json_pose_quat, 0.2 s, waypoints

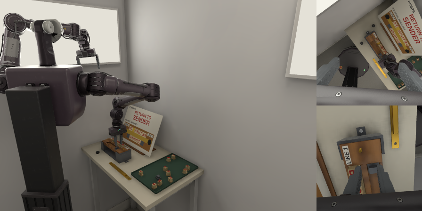R 351 -230 115, 0 0 -100, -66 75 0, 28. L 452 -42 612, 13 -9 -99, 9 -99 10, 110. Base. Camera -884 -577 738, 96 6 -28, 6 -100 -1
{"right": {"position": [0.351, -0.230, 0.115], "rotation": [0.000, 0.352, -0.936, 0.000], "gripper": 0.028}, "left": {"position": [0.452, -0.042, 0.612], "rotation": [0.048, 0.996, 0.048, 0.063], "gripper": 0.110}, "base": [0.000, 0.000, 0.000]}

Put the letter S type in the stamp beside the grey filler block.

{"right": {"position": [0.336, -0.284, 0.118], "rotation": [0.001, 0.269, -0.963, -0.001]}, "left": {"position": [0.452, -0.043, 0.612], "rotation": [0.047, 0.996, 0.048, 0.063]}}
